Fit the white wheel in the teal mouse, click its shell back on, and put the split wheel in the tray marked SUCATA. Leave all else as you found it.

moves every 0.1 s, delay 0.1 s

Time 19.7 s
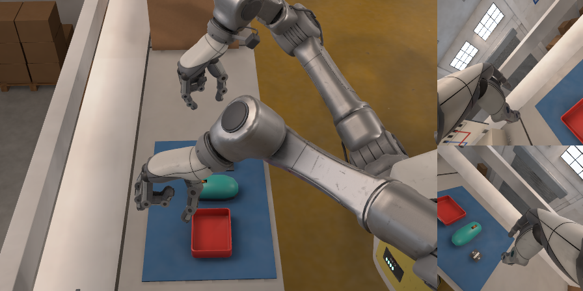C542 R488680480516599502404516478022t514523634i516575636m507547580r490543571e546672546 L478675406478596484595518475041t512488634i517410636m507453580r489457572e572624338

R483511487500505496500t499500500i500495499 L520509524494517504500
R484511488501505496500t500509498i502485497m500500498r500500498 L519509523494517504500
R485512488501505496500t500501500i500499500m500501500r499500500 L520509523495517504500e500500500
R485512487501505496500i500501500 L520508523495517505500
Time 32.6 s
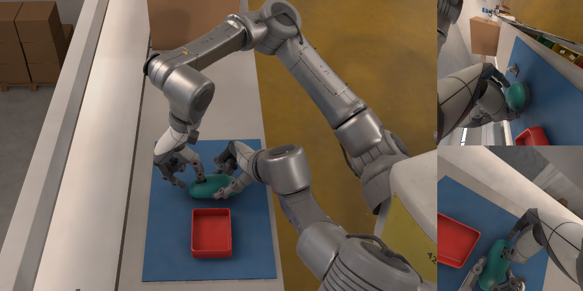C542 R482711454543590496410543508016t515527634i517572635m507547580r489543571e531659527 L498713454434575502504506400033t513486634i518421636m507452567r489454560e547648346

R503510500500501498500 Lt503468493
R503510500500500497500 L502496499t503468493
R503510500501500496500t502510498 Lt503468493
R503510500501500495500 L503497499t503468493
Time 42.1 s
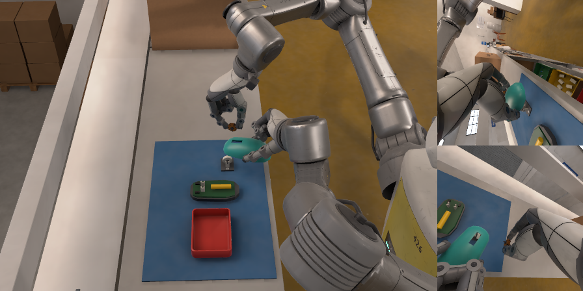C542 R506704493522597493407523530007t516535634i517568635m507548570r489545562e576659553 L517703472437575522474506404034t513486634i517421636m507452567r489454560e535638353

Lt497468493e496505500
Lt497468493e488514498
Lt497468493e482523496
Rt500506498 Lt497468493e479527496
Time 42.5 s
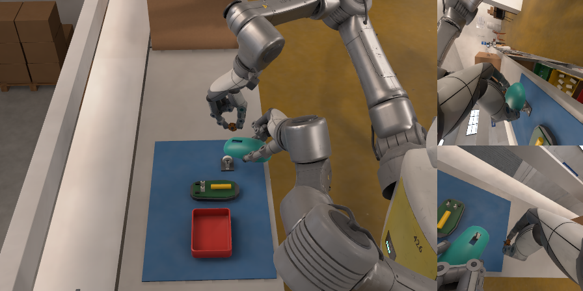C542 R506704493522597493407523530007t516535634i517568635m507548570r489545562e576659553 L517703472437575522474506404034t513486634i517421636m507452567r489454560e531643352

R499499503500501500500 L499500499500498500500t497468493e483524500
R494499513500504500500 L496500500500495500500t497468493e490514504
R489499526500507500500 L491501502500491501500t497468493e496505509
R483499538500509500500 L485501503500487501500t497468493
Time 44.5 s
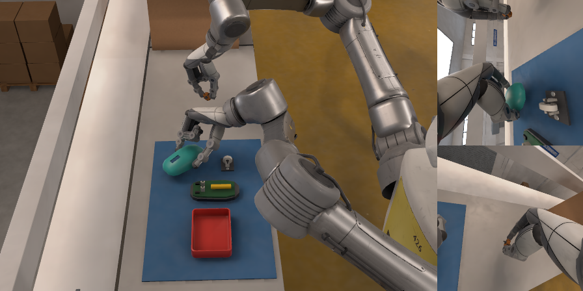C542 R490704523519597488419523553007t516535634i517568635m507548570r489545562e577663556 L479714476450575458568504426034t513486634i517421636m507452567r489454560e528656391

L495512499t497468493
L500506499t497468493
L501502499t497468493
Lt497468493
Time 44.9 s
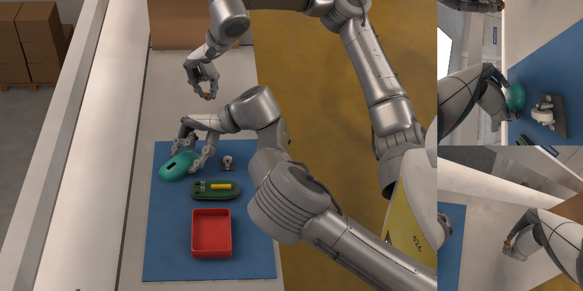C542 R490704523519597488418523553007t516535634i517568635m507548570r489545562e577663556 L477717476449575458568504427034t513486634i517421636m507452567r489454560e527659391

Rt500506499 Lt496468493
Rt500506499 Lt496467493
Rt500506499 Lt496467493
Rt500506498 L501500499500500500500t497482498i502518496
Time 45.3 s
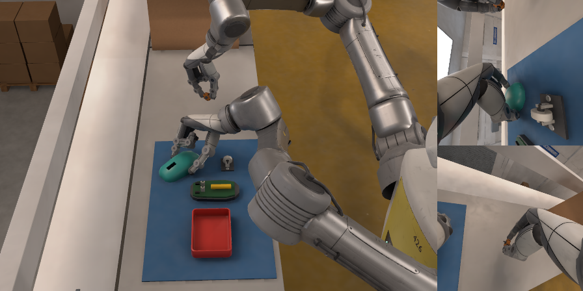C542 R490704523519597488419523553007t516535634i517568635m507548570r489545562e577663556 L477717476449575458568504427034t513486634i517421636m507452567r489454560e527659391

Rt500506498 Lt500498500i500502500
Rt500506498 Lt500501500i500499500
Rt500506498
Rt500506499 Li500499500
Rt500506499 Lt500500499i500499500
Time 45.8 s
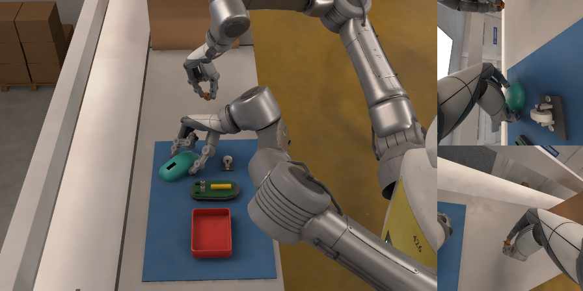C542 R490704523519597488419523553007t516535634i517568635m507548570r489545562e577663556 L477718476449575458568504427037t512489634i517419636m507452567r489454560e527659391

Rt500506499 Lt499504500i500496500
Rt500506498 Lt499503500i500492500m500501506r500502505
Rt500506498 Lt500501501i500494500r500501506
Rt500506498 Lt501497500m500499508r500501507
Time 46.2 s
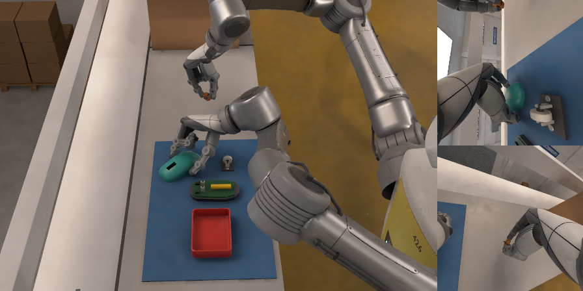C542 R490704523519597488419523553007t516535634i517568635m507548570r489545562e577663556 L477718476449575458568504427043t512492634i516413636m507453570r489455563e527659391

Rt500506498 L501494499t501495500m500500507r500501506
Rt500506498 L501485499t501495500
Rt500506499 L503478499501498499500m500501504r500501503
Rt500506499 L507475498504495497500
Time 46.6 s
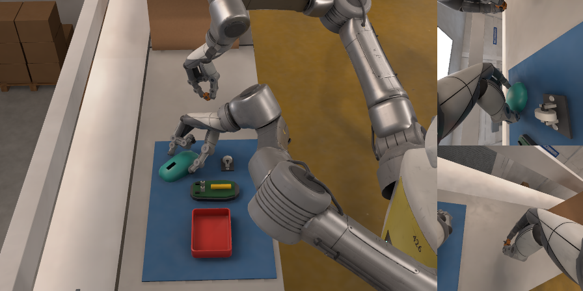C542 R490704523519597488419523553007t516535634i517568635m507548570r489545562e577663556 L477714476450575457568504427039t512487634i516412636m507453579r489456570e528657391

Rt500506499 L510477499506491495500
Rt500506498 L511485498507488493500e501502505
Rt500506498 L511493498508487492500
Rt500506498 L511497498509487492500
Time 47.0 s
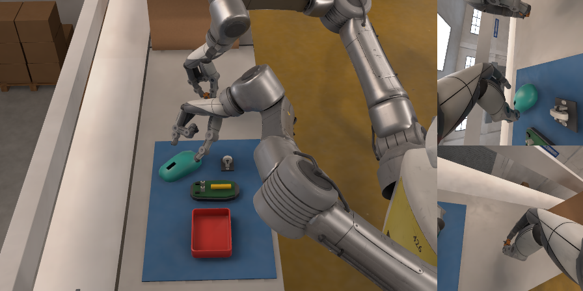C542 R490704523519597488419523553007t516535634i517568635m507548570r489545562e577663556 L482707476465584459580504439037t513486634i516412636m507453580r489456571e529656391

Rt500506498 L512498498509487492500
Rt500506499 L513498498508487492500
Rt500506499 L513498498508487492500
Rt500506499 L513498498508486492500
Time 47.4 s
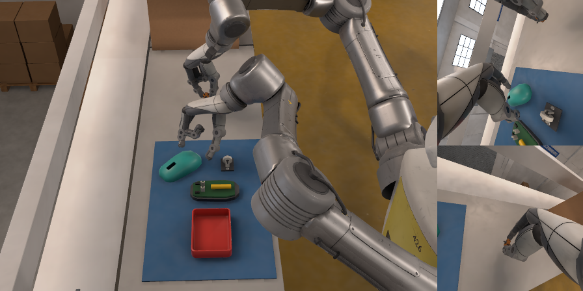C542 R490704523519597488419523553007t516535634i517568635m507548570r489545562e577663556 L487707475480591464589501454037t513486634i516412636m507453580r489456571e529657392

Rt500506498 L513498497508486492500
Rt500506498 L513498497508487492500
Rt500506498 L512498497509487492500
Rt500506498 L512499497509487492500
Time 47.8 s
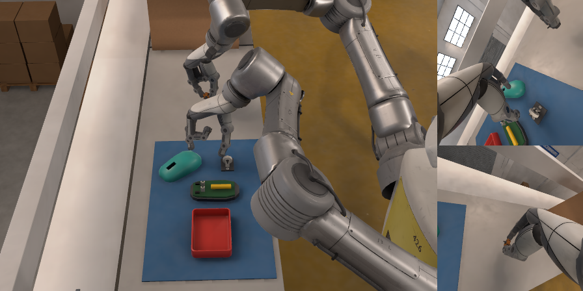C542 R490704523519597488419523553007t516535634i517568635m507548570r489545562e577663556 L492706475497597474596495472037t513486634i516412636m507453580r489456571e528657391

Rt500506499 L512499497508487492500e499500498
Rt500506499 L513499497508487492500
Rt500506499 L513498497508487492500
Rt500506498 L512498497508488492500
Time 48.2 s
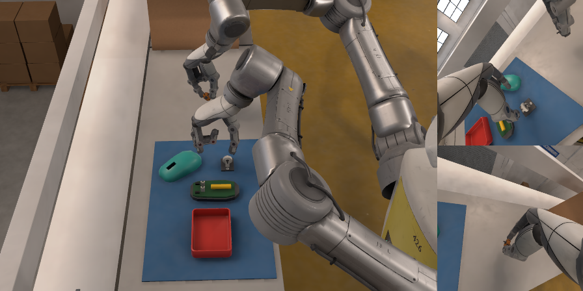C542 R490704523519597488419523553007t516535634i517568635m507548570r489545562e577663556 L498707475513598488599486490037t513486634i516412636m507453580r489456571e527657388

Rt500506498 L511499497507489493500
Rt500506498 L509499497505492495500
Rt500506498 L506499498503495497500
Rt500506498
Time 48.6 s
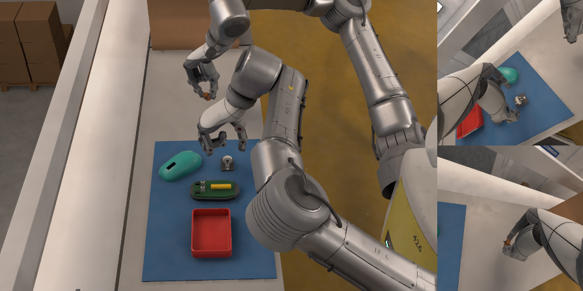C542 R490704523519597488419523553007t516535634i517568635m507548570r489545562e577663556 L502707475522597500597478503037t513486634i516412636m507453580r489456571e526658386

Rt500506499 L502499499501499499500
Rt500506499
Rt500506499
Rt500506498
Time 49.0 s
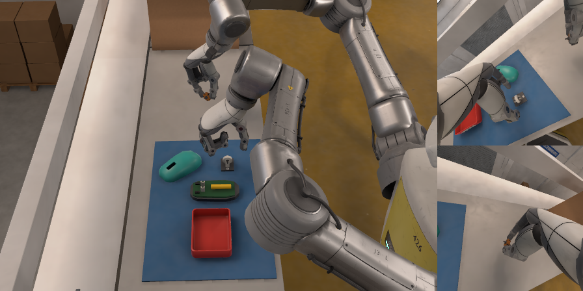C542 R490704523519597488419523553007t516535634i517568635m507548570r489545562e577663556 L502707475523597501597477504037t513486634i516412636m507453580r489456571e526658385

Rt500506498
Rt500506498 L501503499i500503500
Rt500506498 L501510499t501496500i500506500
Rt500506499 L500516499499500501500t501493500i500509500
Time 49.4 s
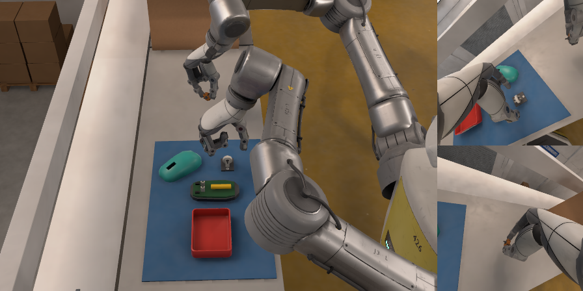C542 R490704523519597488419523553007t516535634i517568635m507548570r489545562e577663556 L502708475523597501597477504037t513486634i516413636m507453580r489456571e525659385

Rt500506499 L501517499t502491500i500511499
Rt500506499 L501513499t502492500i500506499
Rt500506498 Lt501492500i499505500
Rt500506498 L502501499t499500500i500503500
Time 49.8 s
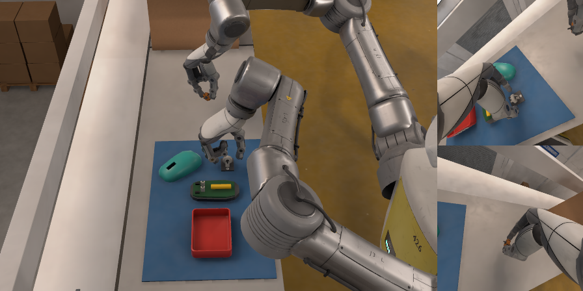C542 R490704523519597488419523553007t516535634i517568635m507548570r489545562e577663556 L502714475522597500597478504021t514475634i516424635m507453580r489456571e524661386

Rt500506498 Lt500492498i501514497m500500498r500500498
Rt500506498 Lt500500501i500501500m500500501r500500501
Rt500506499 Lt500498500i500501500m500500501r500500501
Rt500506499 Lt500489498i501509498m500500499r500500499
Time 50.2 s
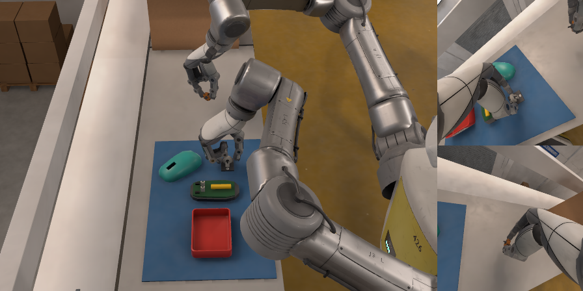C542 R490704523519597488419523553007t516535634i517568635m507548570r489545562e577663556 L502714475522597500597478504016t515473634i517429635m507453580r489457571e524661386

Rt500506499 Lt500499500i499498501m500499500r501500500
Rt500506498 Li499497501r500500501
Rt500506498 Lt500502501i500498501m500500501r500500501
Rt500506498 Lt500494499i501506499m500500498r500500498
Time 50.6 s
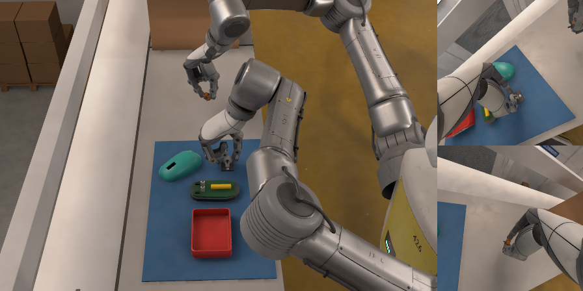C542 R490704523519597488419523553007t516535634i517568635m507548570r489545562e577663556 L502714475522597500597478504014t515470634i516429635m507452580r489457571e524661386

Rt500506498 Lt500499500i500501500m500501500r500500499
Rt500506498 Lt500498500i499502500m500500501r500500501
Rt500506499 Li500501500m500500501r500500501
Rt500506499 Lt501494499i501506499m500500498r500500498
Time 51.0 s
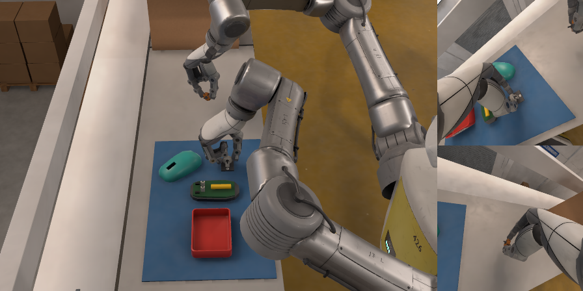C542 R490704523519597488419523553007t516535634i517568635m507548570r489545562e577663556 L502714475522597500597478504009t516468634i516432635m507453580r489457571e524661386

Rt500506499 Lt500493498i501506498m500500496r500500497
Rt500506498 L501498499t500493498i500506498r500500497
Rt500506498 L501492499t500494499m500500497r500500497
Rt500506498 L501484499t500494499i501506499m500500497r500500497
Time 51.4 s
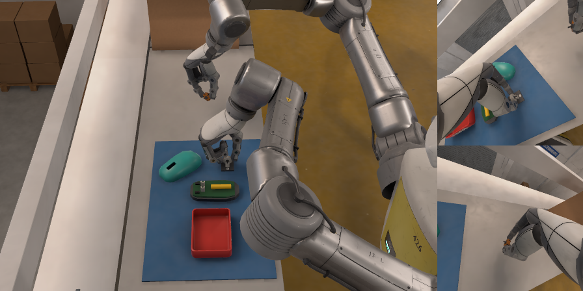C542 R490704523519597488419523553007t516535634i517568635m507548570r489545562e577663556 L502713475523597500597477504007t516466634i517433635m507453576r489456568e524661386

Rt500506498 L497479492t500494499m500500497r500500497
Rt500506499 L491479482t500494499m500500497r500499497
Rt500506499 L484485472t501493498m500500497
Rt500506499 L479494465e494499471
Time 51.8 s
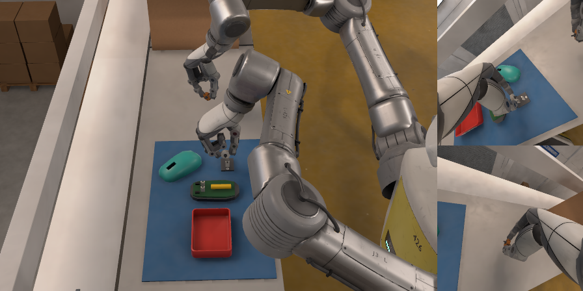C542 R490704523519597488418523553007t516535634i517568635m507548570r489545562e577663556 L498705469522597500597478504007t516466634i517433635m507453572r489456564e524658380

Rt500506498 L478499464t501493498i501507498m500499497r500499498
Rt500506498 L481501466500501500500
Rt500506498 L487505475
Rt500506498 L492507484
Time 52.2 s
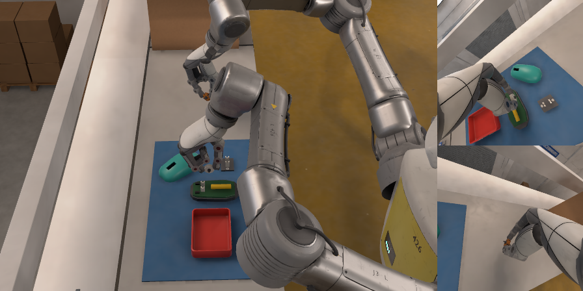C542 R490704523519597488419523553007t516535634i517568635m507548570r489545562e577663556 L490706456522597500597478503007t516466634i517433635m507452570r489455562e521659367

Rt500506499 L497506492
Rt500506499
Rt500506499 L501500498
Rt500506498
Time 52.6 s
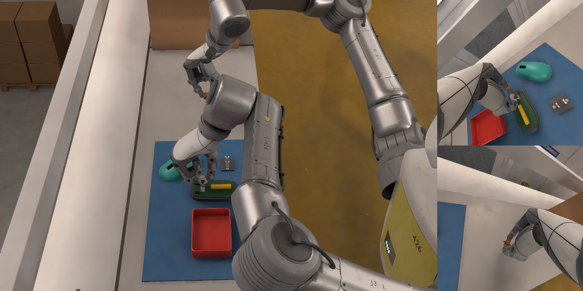C542 R490704523519597488419523553007t516535634i517568635m507548570r489545562e577663556 L489708453522597500597478503007t516466634i517433635m507452569r489455562e520660365

Rt500506498
Rt500506498 L501499499
Rt500506498
Rt500506498
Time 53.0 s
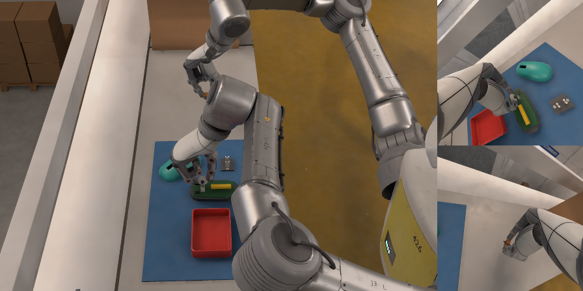C542 R490704523519597488419523553007t516535634i517568635m507548570r489545562e577663556 L488708453522597500597478503007t516466634i517433635m507452569r489455562e520660365

Rt500506499
Rt500506499
Rt500506499
Rt500506498 L501500499502499500500
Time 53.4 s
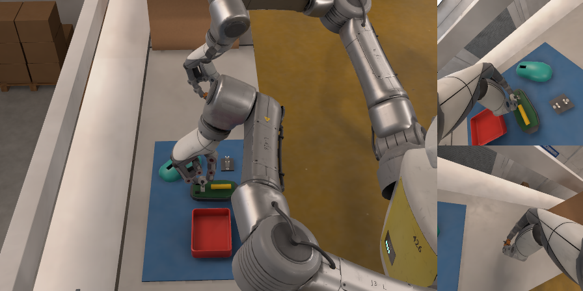C542 R490704523519597488419523553007t516535634i517568635m507548570r489545562e577663556 L488708453522597500597478503007t516466634i517433635m507452569r489455562e520660365

Rt500506498 L501501498505499500500
Rt500506498 L501503497509499500500
Rt500506498 L501503496512500500500
Rt500506499 L501503497511500500500
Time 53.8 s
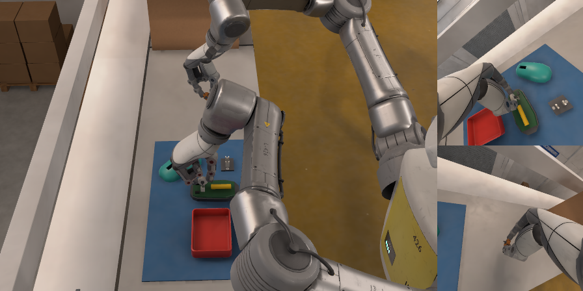C542 R490704523519597488419523553007t516535634i517568635m507548570r489545562e577663556 L488710453522597512597477502007t516466634i517433635m507452569r489455562e519664359

Rt500506499 L502503497509500500500
Rt500506499
Rt500506498 L501500498502500500500
Rt500506498 L501500498500500500500
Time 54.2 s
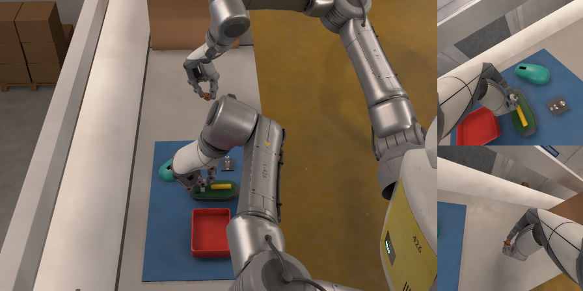C542 R490704523519597488419523553007t516535634i517568635m507548570r489545562e577663556 L488710453522596519597477500007t516466634i517433635m507452569r489455562e517666354

Rt500506498 L501500497499500500500
Rt500506498 L501500498496500500500
Rt500506499 L501500500492500500500
Rt500506499 L502501502490500500500
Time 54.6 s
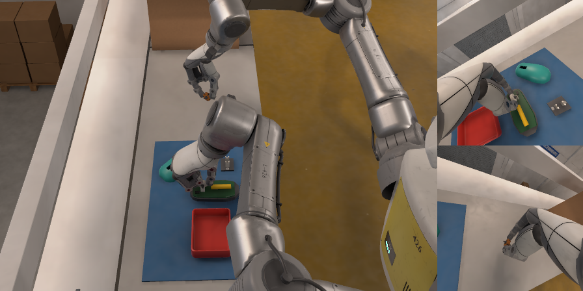C542 R490704523519597488419523553007t516535634i517568635m507548570r489545562e577663556 L488711452522596516597477501007t516466634i517433635m507452569r489455562e518665357

Rt500506499 L502501503489500500500
Rt500506498 L501501502491500500500
Rt500506498 L501500501493500501500
Rt500506498
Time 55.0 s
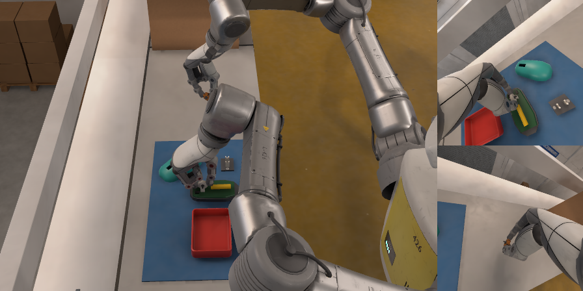C542 R490704523519597488419523553007t516535634i517568635m507548570r489545562e577663556 L488712453523597502597477504007t516466634i517433635m507452569r489455562e519663365

Rt500506498
Rt500506498 L501499499500500500500
Rt500506499
Rt500506499
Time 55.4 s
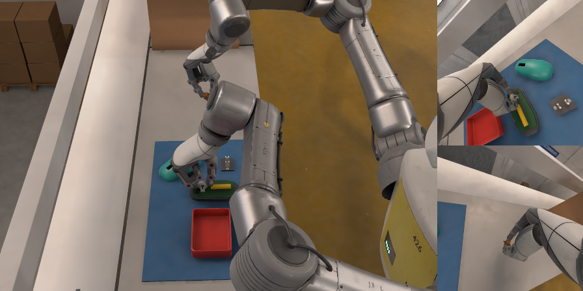C542 R490704523519597488419523553007t516535634i517568635m507548570r489545562e577663556 L488712453523597500597478505007t516466634i517433635m507452569r489455562e519662365

Rt500506499 L502499499
Rt500506498 Lt501494499i500506499
Rt500506498 L501500499t500498499i500502499
Rt500506498 Lt500501500i501500500
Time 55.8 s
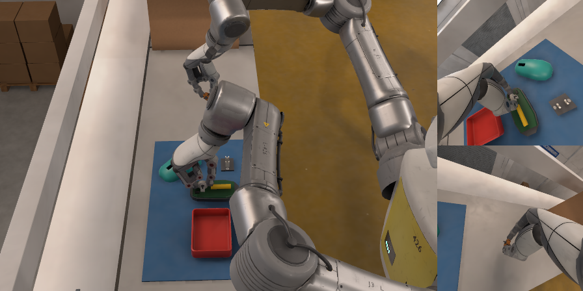C542 R490704523519597488419523553007t516535634i517568635m507548570r489545562e577663556 L488712453522597500597478505007t516466634i517433636m507452569r489455562e519662365

Rt500506498 Li500499500
Rt500506499 Li500499500
Rt500506499 Lt500501500i500499500
Rt500506499 Lt500502500i500497500
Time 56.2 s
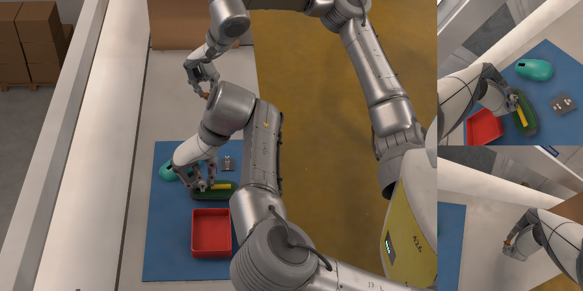C542 R490704523519597488419523553007t516535634i517568635m507548570r489545562e577663556 L488712453522597500597478505010t516468634i517432635m507452569r489455562e519663365

Rt500506498 Lt499506500i500494500m500500502r500501502
Rt500506498 L502498498t498509500i499491500m500499504r500501505
Rt500506498 L502490499500501500500t498511500i499488500m500500506r500501506
Rt500506498 L501480501500502501500t498511500i499485500m499500506r500501506
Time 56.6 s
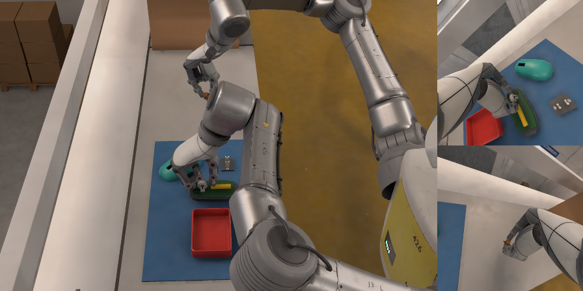C542 R490704523519597488419523553007t516535634i517568635m507548570r489545562e577663556 L488711453523597500597477504024t514477634i516422635m507451573r489456566e520662365

Rt500506498 L498479506500507503500t498511500i500488500m499501505r500501504
Rt500506499 L496485510499513505500m500501505r500500503e503495507
Rt500506499 L495492513499517506500m500501503e501499507
Rt500506499 L495497514500517506500r500500501
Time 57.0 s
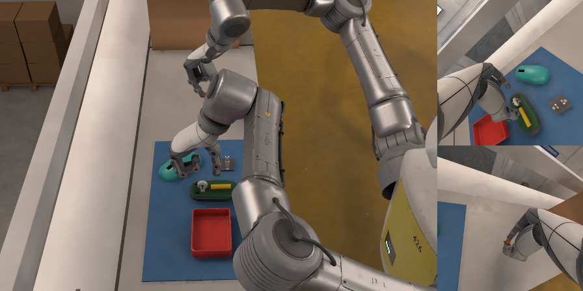C542 R490704523519597488419523553007t516535634i517568635m507548570r489545562e577663556 L487705456517598496598482491039t512487634i516411635m507453579r489456571e521659368

Rt500506498 L495499514501517506500
Rt500506498 L495499513501518507500
Rt500506498 L496499513500518507500
Rt500506498 L496499513500518506500
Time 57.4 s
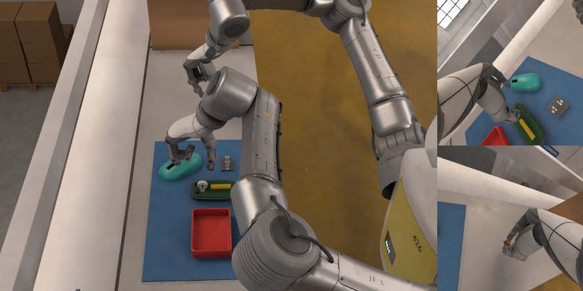C542 R490704523519597488419523553007t516535634i517568635m507548570r489545562e577663556 L483704463507599492594491466040t512488634i516410635m506453580r489457571e520662369

Rt500506499 L495499514501518506500
Rt500506499 L495500514501518507500
Rt500506499 L495501513501517507500
Rt500506498 L495502513500516506500
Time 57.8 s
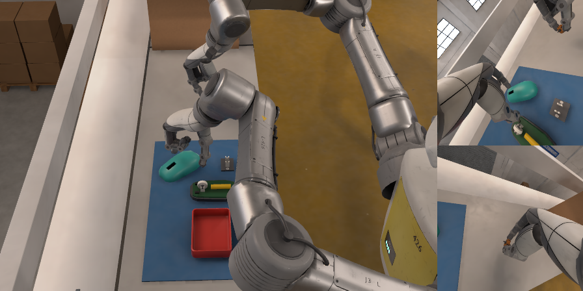C542 R490704523519597488419523553007t516535634i517568635m507548570r489545562e577663556 L480705470494599492580500440040t512488634i516410635m506453580r489457571e518666370

Rt500506498 L495505511500513504500
Rt500506498 L497508509501510503500
Rt500506498 L499506505501506502500
Rt500506499 L500502501
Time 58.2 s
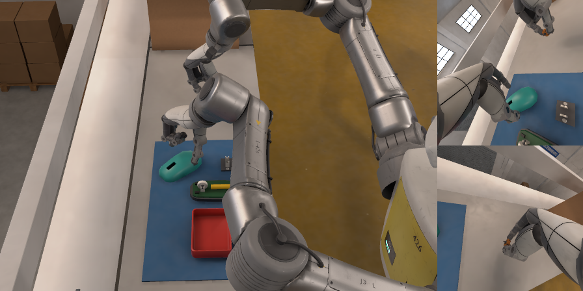C542 R490704523519597488419523553007t516535634i517568635m507548570r489545562e577663556 L478707474488599493570503429040t512488634i516410635m506453580r489457571e517669371

Rt500506499
Rt500506499
Rt500506498
Rt500506498
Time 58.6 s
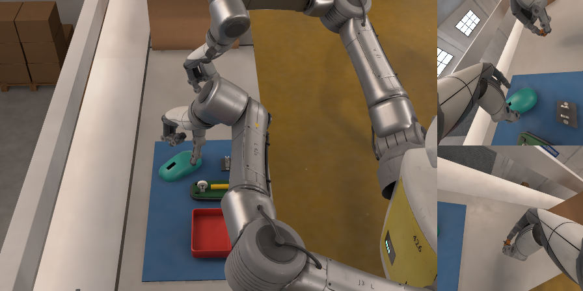C542 R490704523519597488419523553007t516535634i517568635m507548570r489545562e577663556 L478708474488599493569503428040t512488634i516410635m506453580r489457571e517669371

Rt500506498 L501500499
Rt500506498 L501507499500500501500e500502502
Rt500506498 L501515500
Rt500506499 L501519500
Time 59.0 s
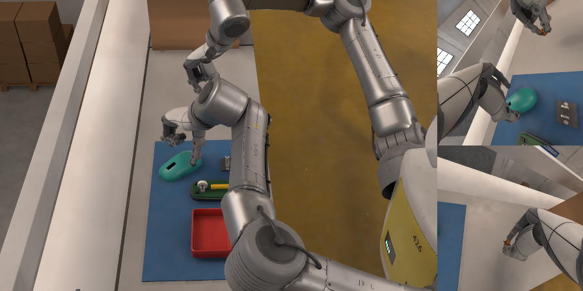C542 R490704523519597488419523553007t516535634i517568635m507548570r489545562e577663556 L477710474487599493569504428040t512488634i516410635m506453580r489457571e517670371

Rt500506499 L501520500
Rt500506499 L501513499
Rt500506498
Rt500506498
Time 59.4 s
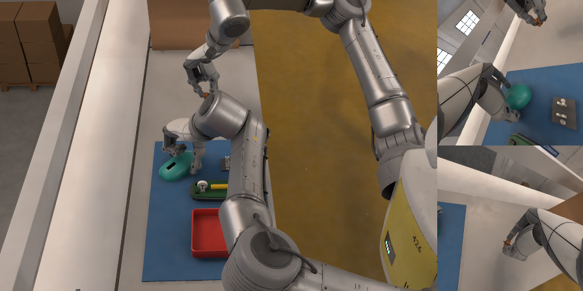C542 R490704523519597488419523553007t516535634i517568635m507548570r489545562e577663556 L477717475487599493569504428040t512488634i516410635m506453580r489457571e516674371

Rt500506498
Rt500506498 Lt500501500i500501500
Rt500506499 Lt501498500i500504500
Rt500506499 Li500505500
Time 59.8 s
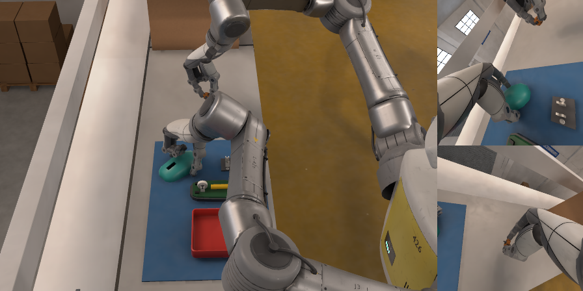C542 R490704523519597488419523553007t516535634i517568635m507548570r489545562e577663556 L477717475487599493569504428038t512487634i516413635m506453580r489457571e516674371

Rt500506499 Li500505500
Rt500506498 Lt501498500i500505500
Rt500506498 Li500505500
Rt500506498 Lt499500500i500502500
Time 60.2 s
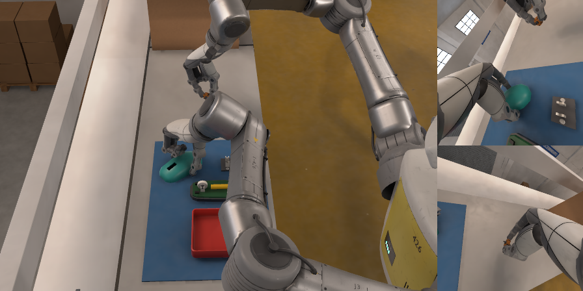C542 R490704523519597488419523553007t516535634i517568635m507548570r489545562e577663556 L477717475487599493569504428035t513486634i516417636m506453580r489457571e516674371

Rt500506498 Lt500488499i501514498m500500498r500500498
Rt500506499 Lt502475496i503525494m500500496r500500497
Rt500506499 Lt502469493i503530491r500500497
Rt500506499 L501498499t502469493i503528492m500500497r500500497
Rt500506498 L501490499t503467492i504531491m500500497r500500497
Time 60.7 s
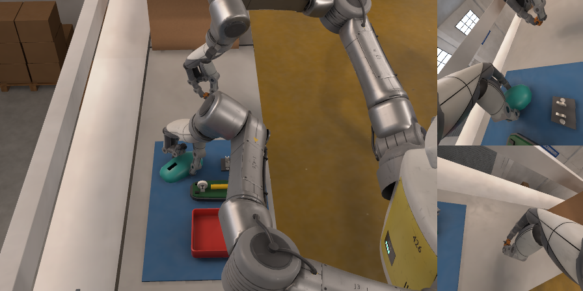C542 R490704523519597488419523553007t516535634i517568635m507548570r489545562e577663556 L477717475487599493569504428032t513485634i516419635m507453576r489457568e516674371

Rt500506498 L502480499t502467492m500500497r500500497
Rt500506498 L506474495500504500500t503467492m500500497r500500497
Rt500506498 L510473489500509501500t502468493m500500497r500499497
Rt500506498 L515481484500513501500t503468493m500500497r500499497
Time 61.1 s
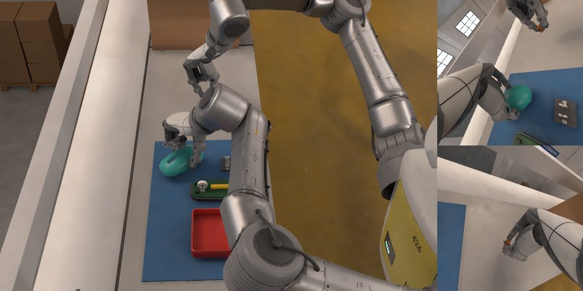C542 R490704523519597488419523553007t516535634i517568635m507548570r489545562e577663556 L479707473486599494565504424032t513484634i518419635m507453572r489456564e517670368

Rt500506499 L518491480500517500500t503468493m500500497e498499473
Rt500506499 L519498479500519499500t503467492i502531491m500499497r500499498
Rt500506499 L520500479500519499500t503467492
Rt500506498 L521501480500519499500t503467492r500499499
